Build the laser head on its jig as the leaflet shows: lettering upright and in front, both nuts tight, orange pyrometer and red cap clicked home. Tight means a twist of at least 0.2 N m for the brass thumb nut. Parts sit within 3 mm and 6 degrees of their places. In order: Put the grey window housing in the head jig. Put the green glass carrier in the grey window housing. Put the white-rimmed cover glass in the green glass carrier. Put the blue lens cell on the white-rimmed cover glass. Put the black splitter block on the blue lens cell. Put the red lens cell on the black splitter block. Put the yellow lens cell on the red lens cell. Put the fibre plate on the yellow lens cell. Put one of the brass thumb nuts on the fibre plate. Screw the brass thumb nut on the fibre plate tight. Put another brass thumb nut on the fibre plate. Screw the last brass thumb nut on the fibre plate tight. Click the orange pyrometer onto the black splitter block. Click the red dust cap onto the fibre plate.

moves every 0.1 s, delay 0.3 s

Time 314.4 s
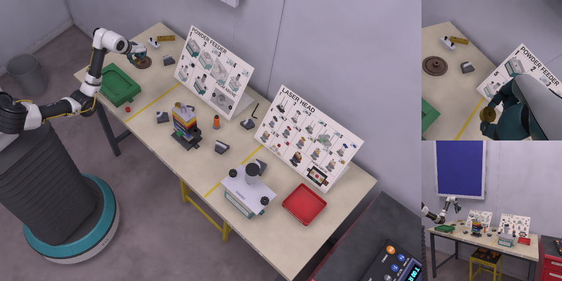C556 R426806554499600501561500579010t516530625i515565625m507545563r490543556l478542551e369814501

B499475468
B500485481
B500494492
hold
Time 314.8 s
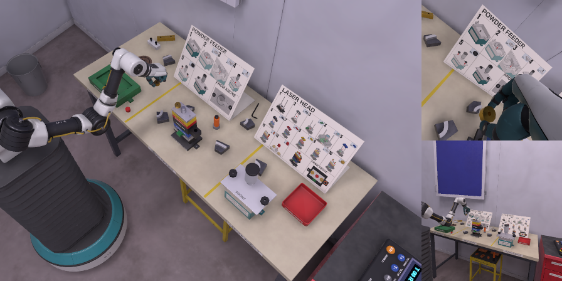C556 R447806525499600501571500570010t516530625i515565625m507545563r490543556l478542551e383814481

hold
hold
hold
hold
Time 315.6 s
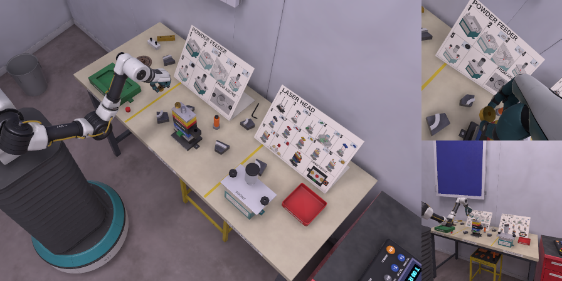C556 R449806522500600501572500569010t516530625i515565625m507545563r490543556l478542551e385814478

hold
R509497489500501500500
R520496478500502500500
R532496470500503500500
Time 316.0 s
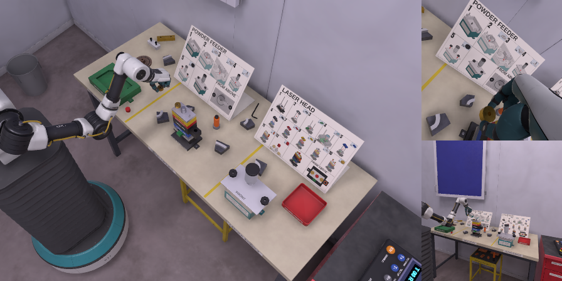C556 R448806523500600501572500569010t516530625i515565625m507545563r490543556l478542551e385814478

R539497467500504500500t500512497
R542498466500504499500
R541498467500504499500
R537497468500504499500
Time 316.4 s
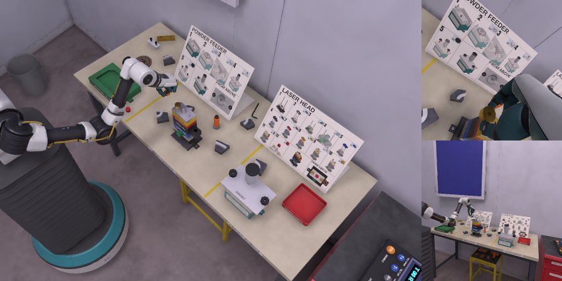C556 R458805514499600500574500567010t516530625i515565625m507545563r490543556l478542551e391813471

R532497470500504499500
R525498474500503499500
R519498479500503500500
R511497488
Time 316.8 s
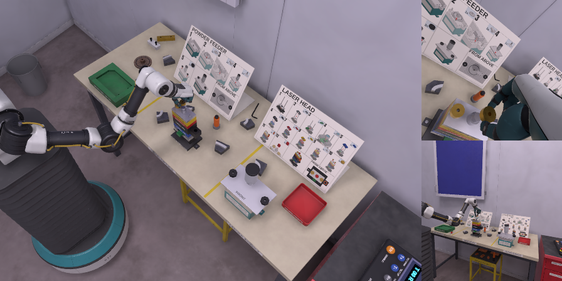C556 R475805501500600500578500563010t515530624i515565625m507545563r490543556l478542551e401808459

hold
R498498500
hold
hold
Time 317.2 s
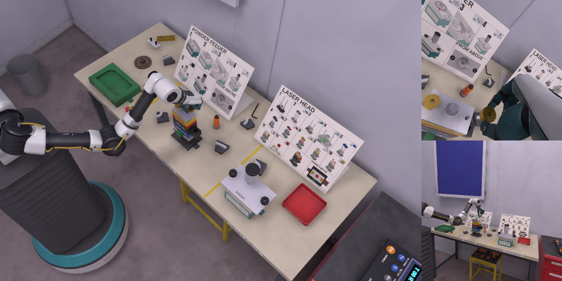C556 R483805493499600500580500560010t515530624i515565625m507545563r490543556l478542551e406804453

R497506502
R495514505t503512497
R493518507
R494516506
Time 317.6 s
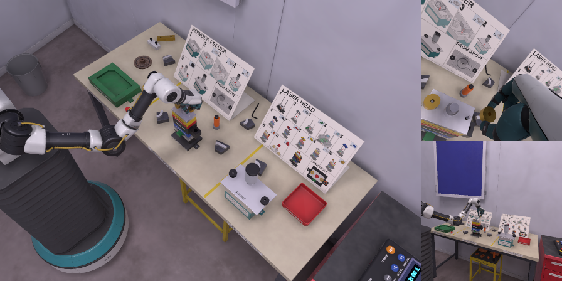C556 R482806494500600500580500560010t515530624i515565625m507545563r490543556l478542551e405805453

R495513504
R497509501
R498504500
hold
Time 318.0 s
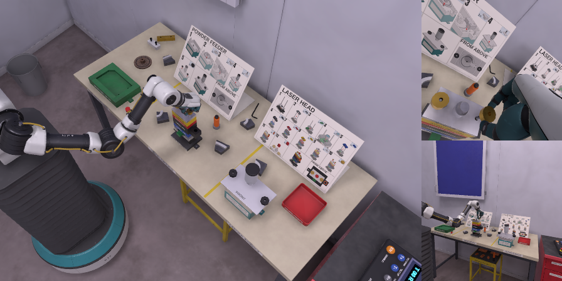C556 R481813496500600500580500560010t516530625i515565625m507545563r490543556l478542551e403809453

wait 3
R499498500
R499499499
R499501499
R498502500
R498503500t500512497
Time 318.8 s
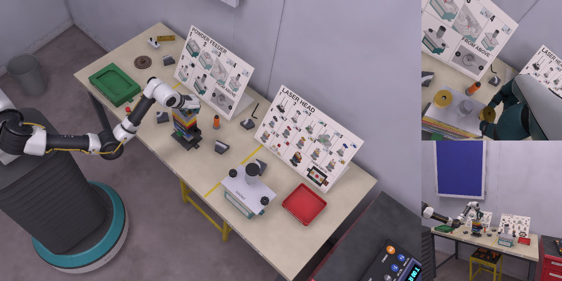C556 R481815496500600500580500560010t516530625i515565625m507545563r490543556l478542551e402810452

R498503500
R498503500
R498502500
hold
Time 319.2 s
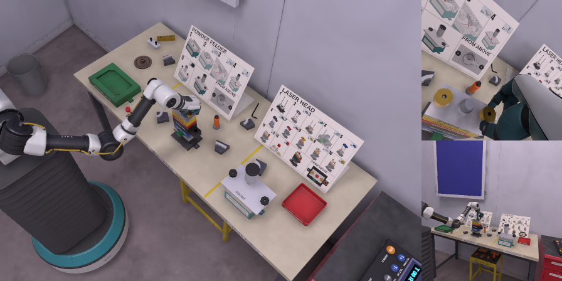C556 R481817496500600500580500560010t515530625i515565625m507545563r490543556l478542551e402812452

hold
R499500500
hold
hold
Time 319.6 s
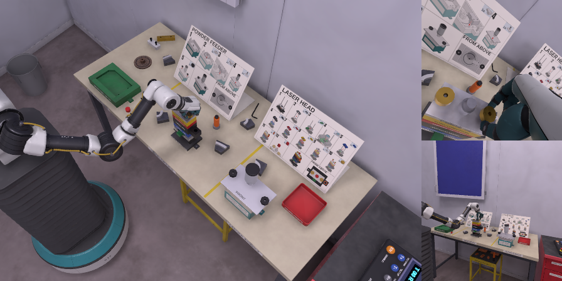C556 R481818496500600500580500560010t515530625i515565625m507545563r490543556l478542551e401812451

Rt501506498i501494498m500500501r500500501l500500501
Rt500496500i500504500m500500502r500499502l500499502
Rt498495500i501505500m500500503
Rt493497500i507503500m500500503r500499502l501499502
R498498500t487502500i512498500m500500503r500500502
Rt485507500i514493500r500500502l501500502
Rt490509500i510492500r500500502
